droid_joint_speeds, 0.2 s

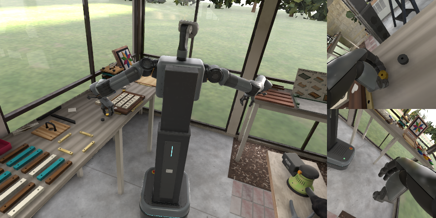R joints -2 73 5 65 108 -92 -101, 371 -617 937, -1 -2 -100, 28 96 -2, 44, tips 17 17 124, 26 77 125, 6 77 124, -13 40 67. L joints -53 53 28 108 94 -96 -128, 115 515 867, -1 0 -100, 31 95 0, 22, tips 16 -25 124, 25 -65 125, 6 -64 124, -13 -40 67. Torso joints 747. Base. Camera -1212 63 1744, 86 1 -51, 6 -100 8

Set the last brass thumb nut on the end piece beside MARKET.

[0.00, 0.00, 0.00, 0.00, 0.00, 0.00, 0.00, 0.55, 0.000, 0.000, 0.000, 0.000, 0.000, 0.000, 0.000, 0.000, 0.000, 0.000, 0.000, 0.000, 0.00, 0.00, 0.00, 0.00, 0.00, 0.00, 0.00, 0.76, 0.000, 0.000, 0.000, 0.000, 0.000, 0.000, 0.000, 0.012, 0.005, 0.000, 0.000, 0.000, 0.000, 0.000, 0.000, 0.00]
